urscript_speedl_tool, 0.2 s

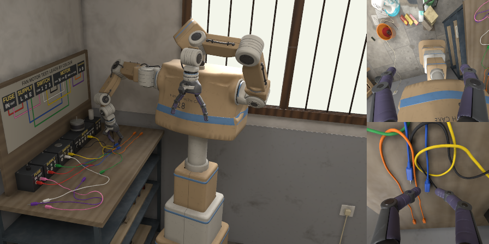R -379 949 1947, 12 96 27, -91 0 42, 28, tips 0 -22 146, 0 22 146. L 41 529 1354, 0 100 0, -90 0 44, 126, tips 0 75 146, 0 -74 147. Base. Camera 981, 1 38 92, 100 -3 0

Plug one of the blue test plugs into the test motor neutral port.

speedl(in_tool([0.014, -0.002, 0.054, 0.00, 0.00, 0.00]), a=5) # right
rq_move(215) # right
set_thumb([0.000, 0.008, 0.000]) # right
set_index([0.000, -0.012, 0.000]) # right
speedl(in_tool([0.002, 0.000, 0.000, 0.00, 0.00, 0.00]), a=5) # left
rq_move(0) # left
set_thumb([0.000, 0.000, 0.000]) # left
set_index([0.000, 0.000, 0.000]) # left
set_base([0.000, 0.000, 0.00])
